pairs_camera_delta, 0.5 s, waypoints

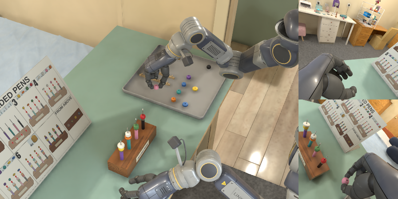R 23 -49 1376, 0 72 70, -100 6 -5, 5, tips 15 33 125, 15 61 126, 6 44 68, -10 41 60, -22 40 54. L -58 242 1114, -68 9 73, 56 -58 59, 25, tips 15 -27 124, 21 -66 125, 4 -67 125, -12 -67 122, -27 -69 109. Base. Camera 1111, 0 -72 -70

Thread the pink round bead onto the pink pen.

R: position x=-57 y=+70 z=-76 rotation rx=+0.1 ry=-1.7 rz=-1.7 grip=-5 thumb thumb_x=+1 thumb_y=+7 thumb_z=-1 index index_x=+1 index_y=-7 index_z=-2 middle middle_x=+0 middle_y=+0 middle_z=+1 ring ring_x=+0 ring_y=+1 ring_z=-1 little little_x=+0 little_y=+0 little_z=+0 | L: position x=+0 y=+0 z=+0 grip=+1 thumb thumb_x=+0 thumb_y=+0 thumb_z=+0 index index_x=+0 index_y=-1 index_z=+0 middle middle_x=+0 middle_y=+0 middle_z=+0 ring ring_x=+0 ring_y=+0 ring_z=+0 little little_x=+0 little_y=+0 little_z=+0 | base forward=+0 left=+0 turn_left=+0.0
